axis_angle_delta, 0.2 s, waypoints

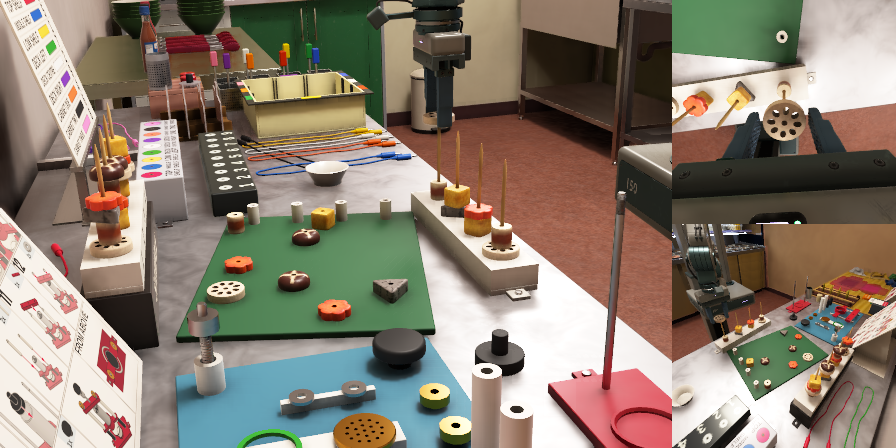R 443 -138 165, 0 1 -100, 5 -100 -1, 53. Base. Camera 690 975 422, -7 -93 -35, -99 10 -5

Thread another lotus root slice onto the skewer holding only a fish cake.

position: -0.1 0.0 1.5; rotation: -0.95 0.04 0.30 0.5
base: 0.0 0.0 0.0
